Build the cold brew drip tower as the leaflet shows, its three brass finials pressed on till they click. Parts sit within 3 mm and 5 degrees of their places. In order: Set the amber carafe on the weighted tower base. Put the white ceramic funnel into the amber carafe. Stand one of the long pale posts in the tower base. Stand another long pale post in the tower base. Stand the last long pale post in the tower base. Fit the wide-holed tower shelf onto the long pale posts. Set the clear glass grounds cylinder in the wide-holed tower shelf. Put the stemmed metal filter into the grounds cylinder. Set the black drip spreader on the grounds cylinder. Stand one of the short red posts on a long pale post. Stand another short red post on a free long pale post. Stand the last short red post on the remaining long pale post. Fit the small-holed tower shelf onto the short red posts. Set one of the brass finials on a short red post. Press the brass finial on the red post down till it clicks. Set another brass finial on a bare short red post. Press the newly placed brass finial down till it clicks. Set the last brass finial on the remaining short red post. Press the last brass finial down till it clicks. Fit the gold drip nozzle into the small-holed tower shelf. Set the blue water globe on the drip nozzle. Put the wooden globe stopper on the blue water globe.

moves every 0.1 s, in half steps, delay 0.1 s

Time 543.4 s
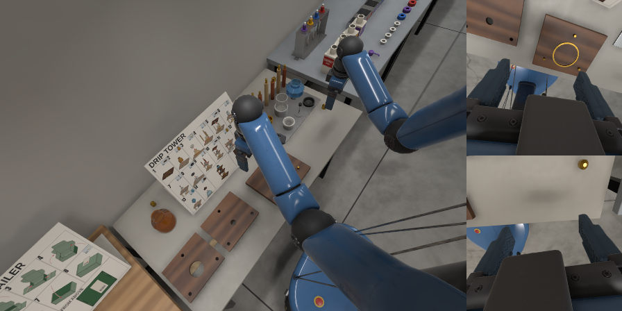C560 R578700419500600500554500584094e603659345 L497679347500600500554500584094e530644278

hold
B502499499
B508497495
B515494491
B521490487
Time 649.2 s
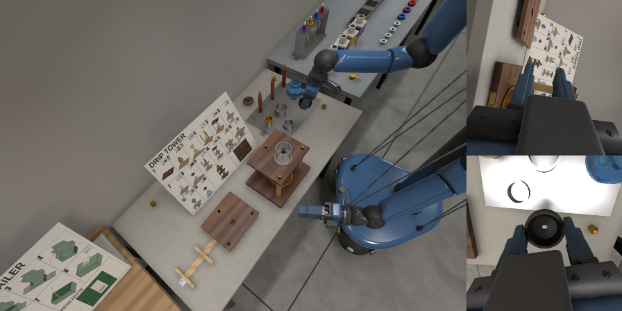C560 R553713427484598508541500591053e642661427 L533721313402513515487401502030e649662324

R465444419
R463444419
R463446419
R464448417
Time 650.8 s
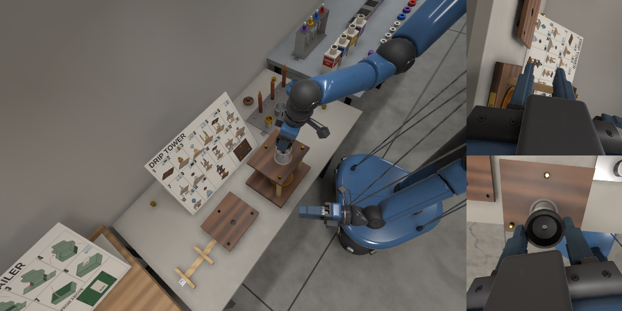C560 R523678358484598508541499591053e600631394 L533721313402513515487401502030e649662324

hold
hold
R500500500
R500502500
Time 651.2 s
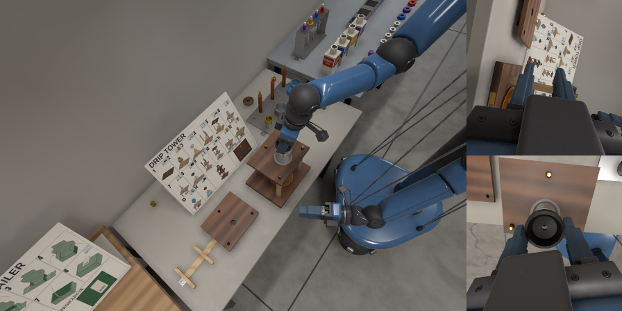C560 R523680358484598507541500591053e601632394 L533721313402513515487401502030e649662324

R502510499
R504520499
R502522499
R500516500
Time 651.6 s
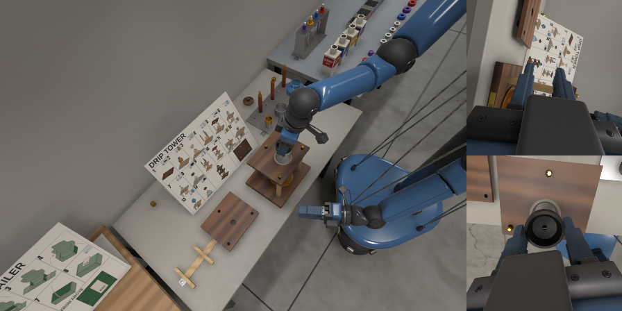C560 R523684357484598507541500591053e601632394 L533721313402513515487401502030e649662324

R500508500
hold
hold
R500502500500500500514
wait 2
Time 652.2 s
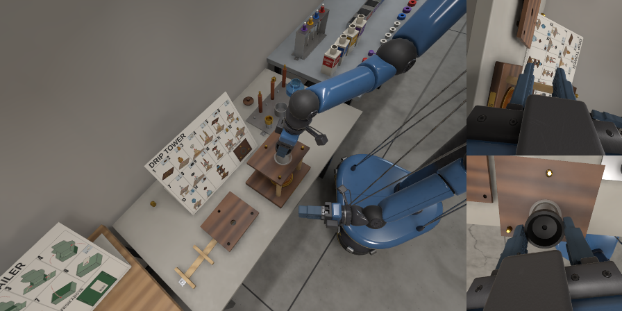C560 R523684357484598507541500591053e601632394 L533721313402513515487401502030e649662324

hold
hold
hold
hold
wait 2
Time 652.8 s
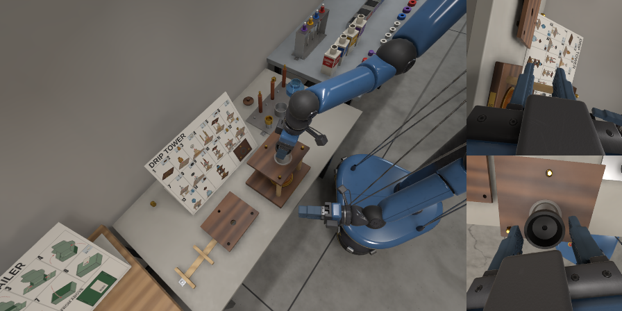C560 R523685357484598507541500591067e601632394 L533721313402513515487401502030e649662324

R500478500
R501458502
R498452513
R495458531501498502500
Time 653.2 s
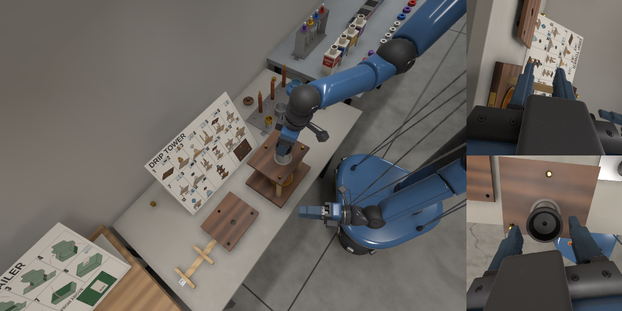C560 R523678359484598507541500591067e601632394 L533721313402513515487401502030e649662324

R489474560501496504500
R482492587501496504500
R481508602502494506500
R481516604504492507500
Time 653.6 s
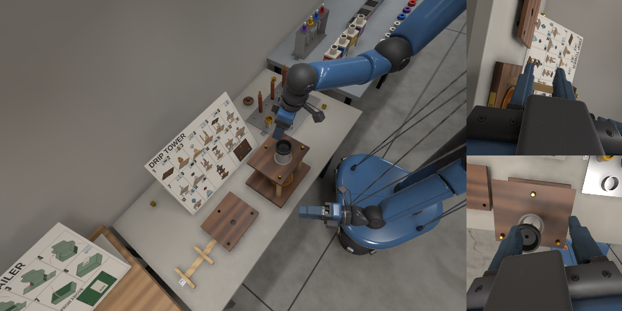C560 R519675376480598507537501593067e602637403 L533721313402513516487401502030e649662324

R481520602504492507500
R480522598502492508500
R481526598502492508500
R480530600504490507500
